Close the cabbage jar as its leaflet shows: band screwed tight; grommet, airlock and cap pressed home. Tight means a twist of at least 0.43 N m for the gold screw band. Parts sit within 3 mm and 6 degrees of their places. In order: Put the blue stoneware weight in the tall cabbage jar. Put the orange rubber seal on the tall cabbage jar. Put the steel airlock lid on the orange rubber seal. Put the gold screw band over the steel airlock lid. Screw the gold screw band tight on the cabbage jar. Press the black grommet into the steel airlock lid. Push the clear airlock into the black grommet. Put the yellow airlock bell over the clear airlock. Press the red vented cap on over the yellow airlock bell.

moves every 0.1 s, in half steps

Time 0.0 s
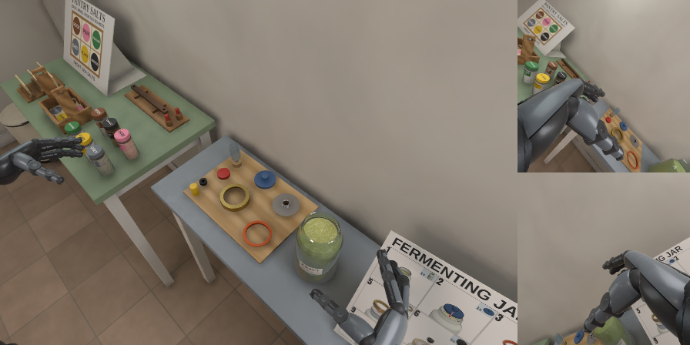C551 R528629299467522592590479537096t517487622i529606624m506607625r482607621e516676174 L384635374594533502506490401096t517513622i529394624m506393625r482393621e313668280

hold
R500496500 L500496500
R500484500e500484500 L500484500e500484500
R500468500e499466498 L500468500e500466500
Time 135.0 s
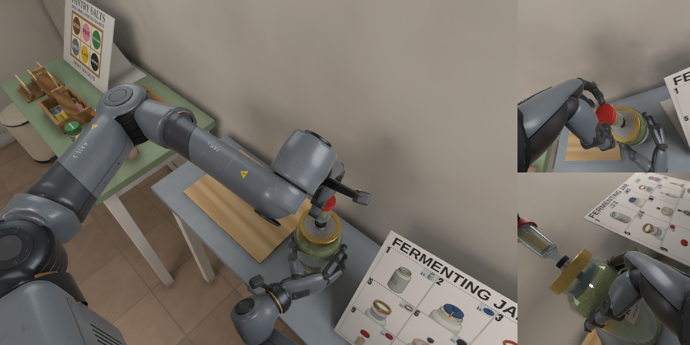C551 R523682339527508596596499473096t517488622i529608623m506606625r482605621e536640243 L524639343496599490457490410022t517480607i526427609m506455563r486457556e435600368

Ri504481505m502480501r493489503
Ri504481505m502480501r493489503
Ri504481505m502480501r493489503
Ri504481505m502480501r493489502 Lt500491498i499510496
Ri504481505m502480501r493490502
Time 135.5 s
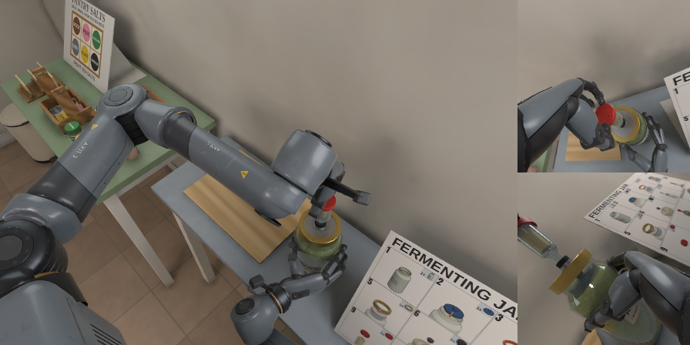C551 R523682339527508596596499473096t517488622i529608623m506606625r482605621e536640243 L524639343496599490457490410022t516480608i526428609m506455563r486457556e435600368

Ri504481505m502480501r493490502 L500502500
Ri504481505m502480501r493489502
Ri504481505m502480501r493489502 L500504500
Ri504481505m502480501r493489502
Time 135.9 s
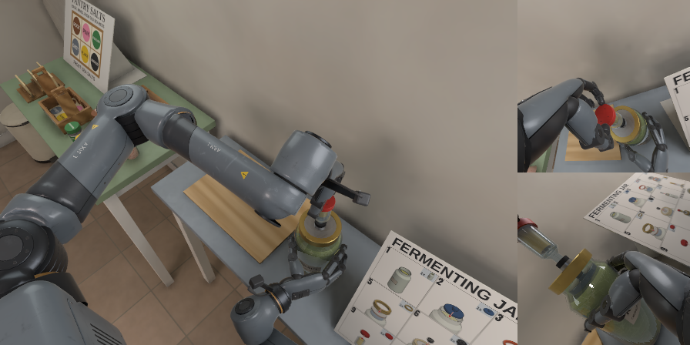C551 R523682339527508596596499473096t517488622i529608623m506606625r482605621e536640243 L524639343496599490457490410022t515480608i526428609m506455563r486457556e435600368

Ri504481505m502480501r493489502 L500502500
Ri504481505m502480501r493489502 L500502500
Ri504481505m502480501r493489502
Ri504481505m502480501r493489502 L500502500
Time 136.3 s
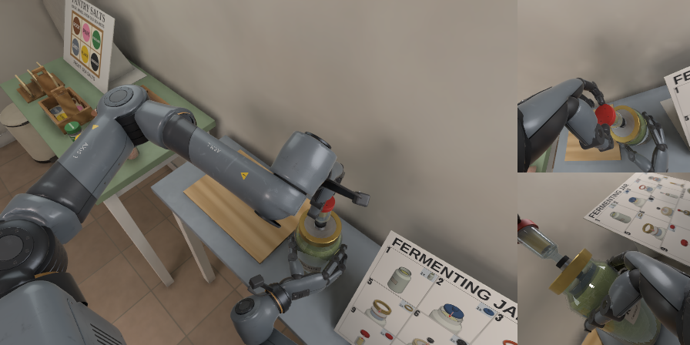C551 R523682339527508596596499473096t517488622i529608623m506606625r482605621e536640243 L524640343496599490457490410022t515480608i526428609m506455563r486457556e434600368

Ri504481505m502480501r493489502
Ri504481505m502480501r493489502
Ri504481505m502480501r493489503
Ri504481505m502480501r493489503
Ri504481505m502480501r493489503 L501504498
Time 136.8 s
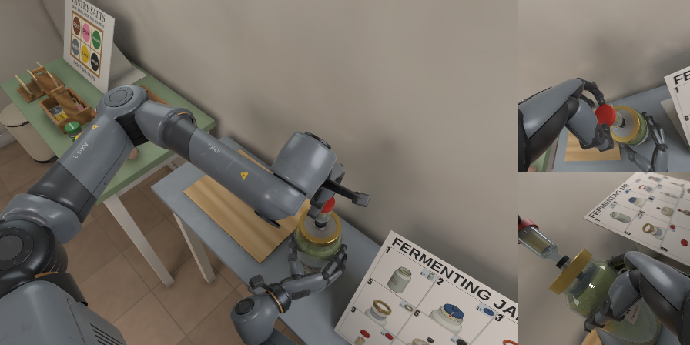C551 R523682339527508596596499473096t517488622i529608623m506606625r482605621e536640243 L524640343496599490457490410022t515480608i526428609m506455563r486457556e434600368

Ri504481505m502480501r493489502 L501508498
Ri504481505m502480501r493490502 L500512500
Ri504481505m502480501r493490502 L500512500
Ri504481505m502480501r493489502
Ri504481505m502480501r493489502
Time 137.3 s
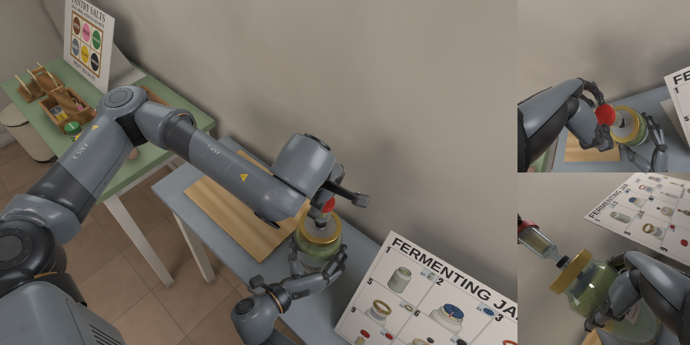C551 R523682339527508596596499473096t517488622i529608623m506606625r482605621e536640243 L524640343497600491457490410022t515480607i526428608m506455563r486457556e434601368

Ri504481505m502480501r493489502 L500512500
Ri504481505m502480501r493489502
Ri504481505m502480501r493489502
Ri504481505m502480501r493489502
Ri504481505m502480501r493489502
Ri504481505m502480501r493489503
Ri504481505m502480501r493489503
Ri504481505m502480501r493489503
Rt499523503i502485505m502484502r496491502 Lt502493498i499507498
Rt499508502i502494502m501494501r498497501 Lt501497499i500503499
R501500498t500499500i500499500m500501500r500501500 Lt500501500i500499500
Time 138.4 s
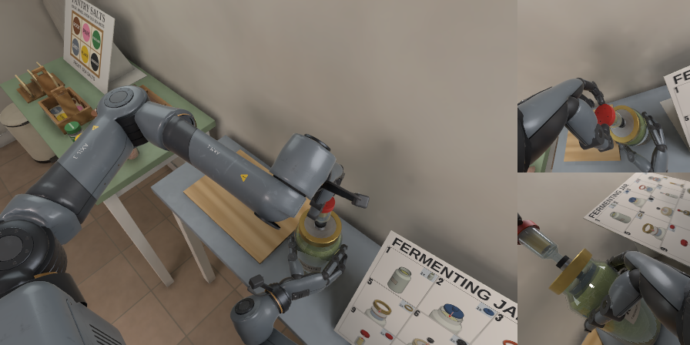C551 R523682339527508596596499473096t517487622i529609622m506607625r482606621e536640243 L524640343497599491457490410022t515480607i526428608m506455563r486457556e434601368

Rt500499500i500500499m500501499r500501500 L499508502t500502500
R500500497t501500500i500502499m500502499r500502499 L499506502t500503500i500498500
Rt501500500i500503499m500502499r500503499 Lt500503500i500498500
R498500499t500496498i501505497m500505497r499505497 L500500500t500505503i500495502m500500501r500501501
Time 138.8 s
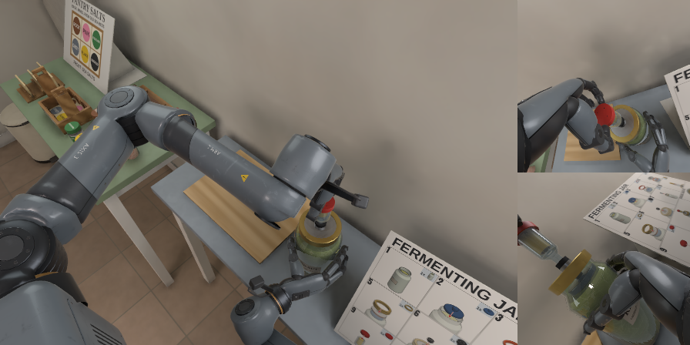C551 R523682338527508596596499473096t517485621i530611621m506609624r482608620e536640243 L524641343496599490457490410026t515483607i527425608m506455563r486457556e434601368

R497500497t500489494i501509493m500510493r499508495 Lt501512511i501490510m500501505r500501505
R498500496t500487494i501512491m500511492r499511492 L500496500t501514515i501487515m500500506r500501505
Rt500492496i501508494m500508494 L498488499t501510511m500500506r500501505
R500502497i500502499m500503499r500504497 L498478499t501503505m500500506r500501505
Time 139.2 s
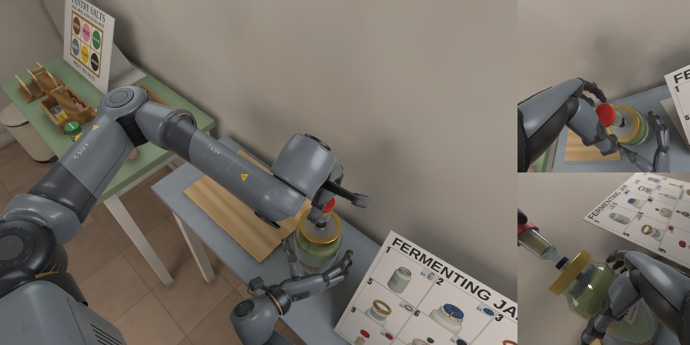C551 R523682338527508596596499473096t517474616i531621614m506619617r481618614e536640243 L524641343496599490457490410045t516496620i527412622m506456569r487458561e434601368

R495500493i500498502 L496466499m500501505r500501504
R495500491 L489458501498500499500t501499500r500501503
R493500489 L467462502494498485500r500501502
R492500488 L445472501492496472500
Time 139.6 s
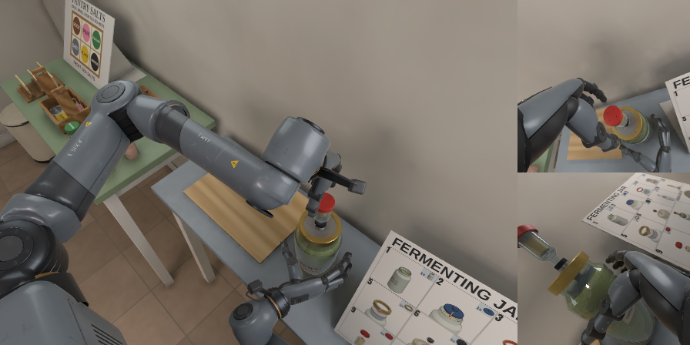C551 R523682336527508596596499473096t517473615i531620615m506621617r481620612e536640242 L522633343498599489457490410046t517496623i527411624m506456574r487460566e430598369

R490498487 L439484501492496472500
R490498487 L450494500494498479500
R491500485 L462498499494498482500
R494500482 L466498498493498484500
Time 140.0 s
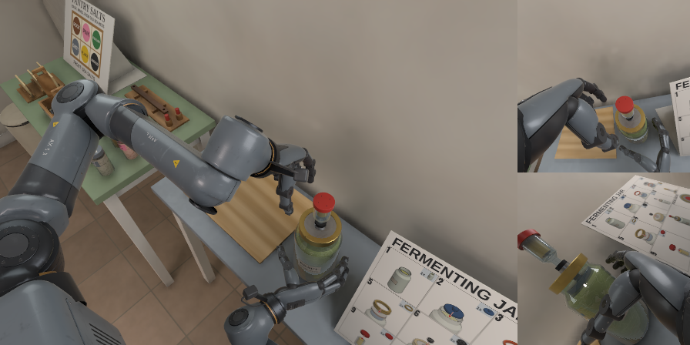C551 R520682333527508596596499473096t517473615i531620615m506621617r481620612e537641241 L510630343520597484457494410046t517496622i527411624m506457574r487460567e411599372

R493500484 L464498496494500485500e443544502
R492498485 L478496482501508486500e501618498
R492498488 L495492475505512488500e557684482
R496498489 L493494496499500492500e580720444
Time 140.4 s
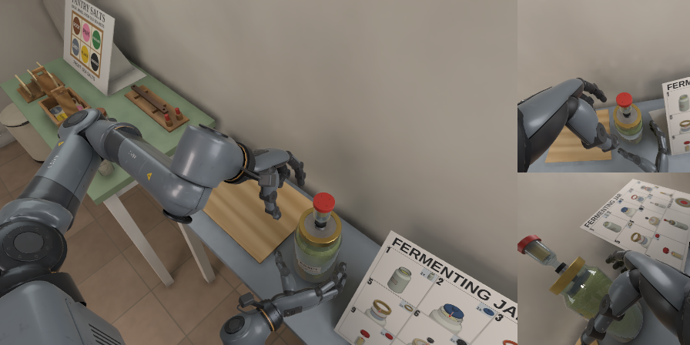C551 R518681330527508596596499473096t517473615i531620615m506621617r481620612e537641239 L506628339529594483452499412046t517496622i527411624m506457575r487460567e410621370

R499500489 L478506521491488495500e557686425
R495498488 L476510519493488499500e524598449
R490496490 Le510530482
R490496490 L496500499500498500500
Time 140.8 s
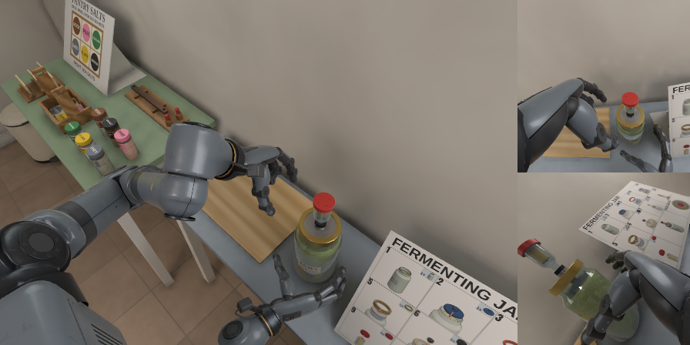C551 R517681327527508596596499473096t517473615i531620615m506621617r481620612e538641238 L502629342533592481458496409046t517496622i527411624m506457575r487460567e417646360

R496498489 L500502500
R496498489
R493498489
R493496489
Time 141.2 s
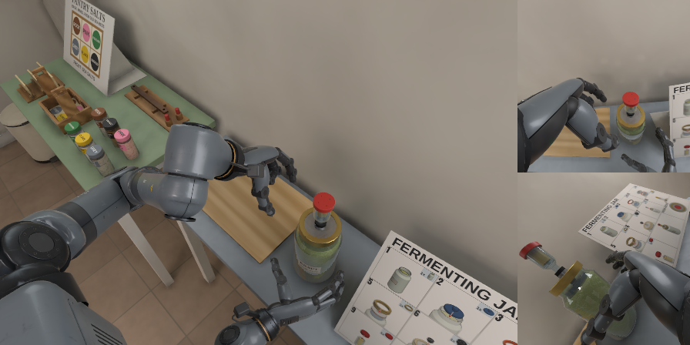C551 R516680325527508596596500473096t517473615i531620615m506621617r481620612e538641237 L502629343533592481459496409046t517496622i527411624m506457575r487460567e417647360

R493496489
R493498489
hold
R500500497
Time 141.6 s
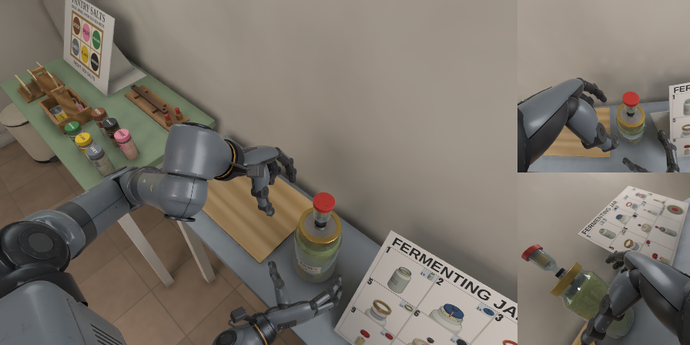C551 R515680323527508596596499473096t517473615i531620615m506621617r481620612e538641237 L502629343533592481459496409046t517496622i527411624m506457575r487460567e417647360

hold
hold
hold
hold
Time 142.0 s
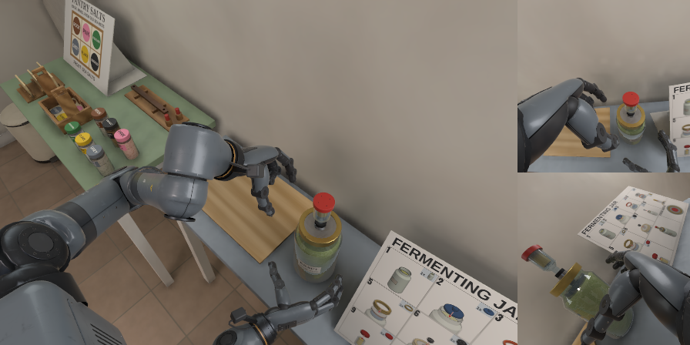C551 R515680323527508596596499473096t517473615i531620615m506621617r481620612e538641236 L502629343533592481458496409046t517496622i527411624m506457575r487460567e417647360

hold
hold
hold
hold
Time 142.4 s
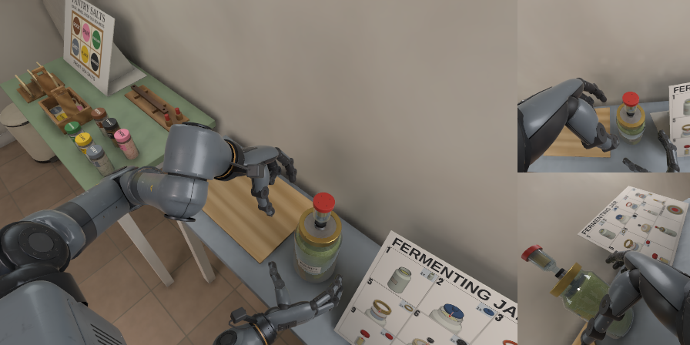C551 R515680323527508596596499473096t517473615i531620615m506621617r481620612e538641236 L502629343533592481458496409046t517496622i527411624m506457575r487460567e417647360

done
